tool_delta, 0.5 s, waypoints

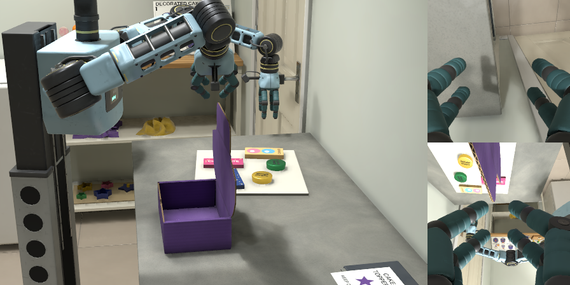R 2 353 1339, 1 77 64, -100 3 -2, 20, tips 19 -18 131, 19 18 131, -19 18 131, -19 -18 131. L 181 599 1962, 0 100 0, -3 0 100, 69, tips 19 43 131, 19 -42 131, -19 -42 131, -19 42 131. Base. Camera 679, 0 34 94, 100 0 0

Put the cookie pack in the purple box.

R502500499500500500500t500500500i500500499m500500499r500500499 L500499500500500500499t500499499i500500500m500500500r500501500 B445373464
